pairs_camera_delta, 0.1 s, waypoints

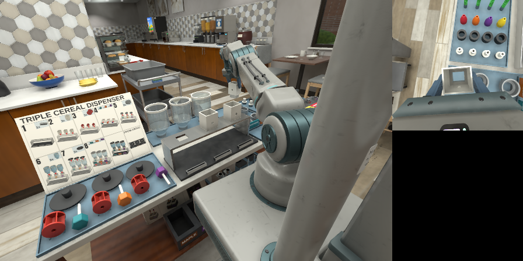R 248 -290 1128, 35 63 70, 70 32 -64, 61. Base. Camera 502, -7 -86 -50

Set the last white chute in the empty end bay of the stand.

position x=-24 y=-57 z=-64 rotation rx=-0.2 ry=-3.9 rz=-2.2 grip=-9 | base forward=+0 left=+0 turn_left=+0.0
